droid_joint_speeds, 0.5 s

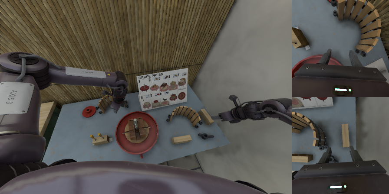R joints 99 86 -120 102 -48 -1 -97, 472 -428 157, 34 13 -93, 37 -93 0, 58. L joints 98 34 -123 98 -73 -8 -130, 480 243 142, 7 28 -96, 97 -22 1, 57. Torso joints 808. Base. Camera 131 6 733, 62 7 -78, 10 -99 0

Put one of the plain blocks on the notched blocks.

[-0.09, -0.02, -0.03, -0.21, 0.12, 0.12, -0.16, 0.48, 0.00, 0.00, 0.00, 0.00, 0.00, 0.00, 0.00, 0.48, 0.000, 0.000, 0.000, 0.000]
